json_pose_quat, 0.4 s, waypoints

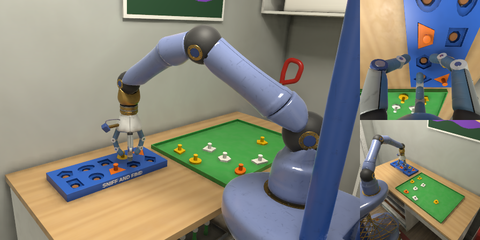R 582 174 83, 1 0 -100, 87 -50 1, 45, tips 0 -30 146, 26 15 146, -27 15 146. Base. Camera -253 738 553, 68 -66 -32, -68 -73 5
{"arm": {"position": [0.582, 0.174, 0.083], "rotation": [0.004, 0.865, 0.502, 0.002], "gripper": 0.045, "thumb": [0.000, -0.030, 0.146], "index": [0.026, 0.015, 0.146], "middle": [-0.027, 0.015, 0.146]}, "base": [0.000, 0.000, 0.000]}

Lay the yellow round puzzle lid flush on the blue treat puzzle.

{"arm": {"position": [0.532, 0.021, 0.085], "rotation": [0.003, 0.721, 0.692, -0.003], "gripper": 0.046}}
